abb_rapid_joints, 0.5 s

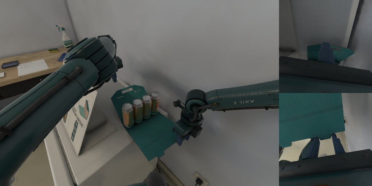R joints 105 33 -124 112 -85 64 34, 396 -141 53, -4 -3 -100, 63 -78 -1, 35. L joints 104 -20 122 45 65 74 19, 657 219 163, 14 -2 -99, 62 -77 11, 0. Torso joints 415. Base. Head 7 38. Camera 115 10 505, 78 9 -61, 12 -99 0
T_ROB_R: MoveAbsJ [105.4,33.3,-123.7,111.8,-84.5,64.2,33.8], vmax, fine, tool0;
T_ROB_R: g_MoveTo 35.0;
T_ROB_L: MoveAbsJ [104.3,-19.6,121.8,45.0,65.4,74.5,18.8], vmax, fine, tool0;
T_ROB_L: g_MoveTo 0.0;
Set_torso [414.6];
Set_base [0.0,0.0,0.0];
Set_head [6.9,37.9];

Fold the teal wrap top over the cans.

T_ROB_R: MoveAbsJ [112.4,27.0,-116.4,100.6,-70.0,76.8,26.4], vmax, fine, tool0;
T_ROB_R: g_MoveTo 29.9;
T_ROB_L: g_MoveTo 0.8;
